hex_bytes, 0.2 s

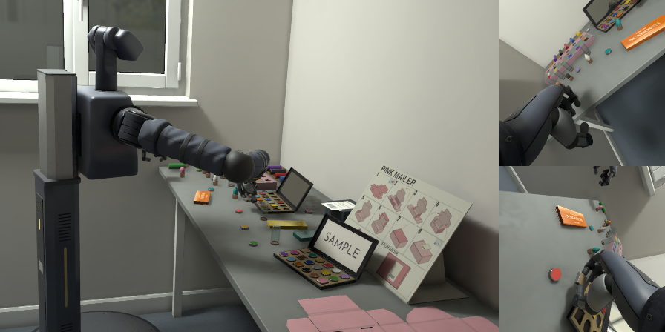R 38 623 1948, 23 95 19, -56 -3 83, 11, tips 17 29 107, 18 64 108, 6 44 70, -9 41 63, -21 39 56. L -362 579 2271, 2 100 5, -97 3 -25, 22, tips 16 -21 106, 17 -72 108, 6 -43 74, -9 -40 66, -21 -39 59. Base. Camera 659, 2 24 97, 100 -6 0

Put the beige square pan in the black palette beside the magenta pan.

6249298B18467F28E3E9D800800800800800800800800800800800800800800800800800800800800800C63800800800800800800800800800800800800800800800800800800
